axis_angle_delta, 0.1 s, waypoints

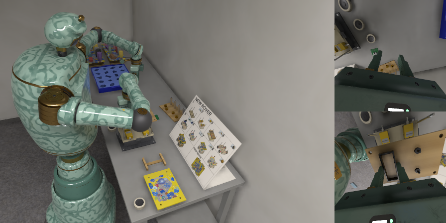R 322 23 212, -1 0 -100, 97 24 -1, 34. L 371 371 226, 0 -1 -100, 26 97 0, 45. Base. Camera 326 -1008 1008, 15 79 -59, 99 -14 6

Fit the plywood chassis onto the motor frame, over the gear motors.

right position: 0.0 0.1 -0.7; rotation: 0.40 0.03 0.92 1.4; gripper: 2.0
left position: 0.1 0.0 0.0; rotation: 0.25 -0.18 -0.95 0.6
base: 0.0 0.0 0.0
